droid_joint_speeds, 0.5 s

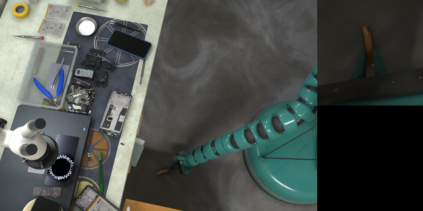R joints -71 22 18 -8 -89 2 -71, 639 222 43, 53 29 -79, 43 -90 -4, 16. Torso joints 105. Camera 670 532 1913, 6 -33 -94, -98 -20 1

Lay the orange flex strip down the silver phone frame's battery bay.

[1.02, 0.13, -0.58, -0.12, 0.22, -0.12, -0.17, 0.87, 0.000]
